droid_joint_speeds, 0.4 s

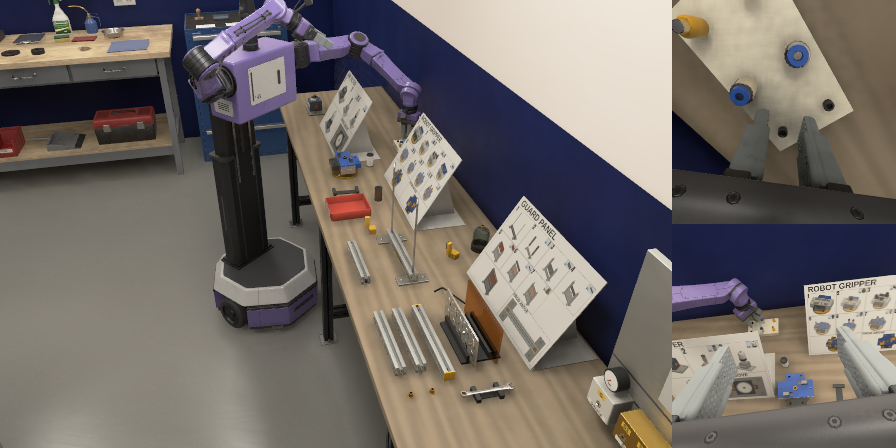R joints 130 39 101 116 87 69 17, 389 48 560, 47 67 -57, 82 -57 0, 94. L joints 97 73 55 83 75 74 -98, 477 504 43, -1 0 -100, -100 -8 1, 29. Torso joints 812. Base. Camera 1741 -1558 1138, -53 65 -54, 78 63 -2

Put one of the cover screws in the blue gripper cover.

[0.00, 0.00, 0.00, 0.00, 0.00, 0.00, 0.00, 0.00, -0.02, -0.01, -0.01, -0.02, 0.02, -0.03, 0.00, 0.69, 0.000, 0.000, 0.000, 0.000]
